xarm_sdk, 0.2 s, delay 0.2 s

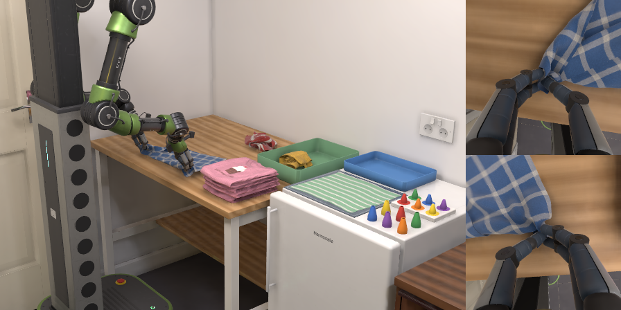R 337 -138 41, 38 0 -93, 0 -100 0, 0, tips 0 -5 144, 12 4 146, -12 5 146. L 336 198 41, 35 13 -93, 2 -99 -13, 0, tips 0 4 146, 12 -8 147, -12 -7 147. Base. Camera -1058 -2208 956, 58 74 -33, 78 -62 0
right.set_servo_cartesian([336.6, -138.1, 40.9, 180.0, -22.3, 0.0])
right.set_gripper_position(0)
right.move_thumb(0.0, -4.9, 144.2)
right.move_index(11.5, 3.8, 145.8)
right.move_middle(-11.5, 5.4, 145.7)
left.set_servo_cartesian([336.4, 198.0, 41.0, -172.0, -20.7, -1.5])
left.set_gripper_position(0)
left.move_thumb(0.0, 4.4, 145.8)
left.move_index(11.5, -7.9, 147.5)
left.move_middle(-11.5, -7.0, 147.1)
base.move(0.0, 0.0, 0.0)

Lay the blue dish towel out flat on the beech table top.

right.set_servo_cartesian([333.6, -137.7, 38.3, 180.0, -22.2, -0.1])
right.set_gripper_position(3)
right.move_thumb(0.0, 24.7, 123.5)
right.move_index(11.5, -19.4, 132.6)
right.move_middle(-11.5, -18.7, 131.5)
left.set_servo_cartesian([333.4, 198.1, 38.5, -171.6, -20.7, -1.7])
left.move_thumb(0.0, -29.5, 122.1)
left.move_index(11.5, 20.4, 131.2)
left.move_middle(-11.5, 20.3, 131.1)
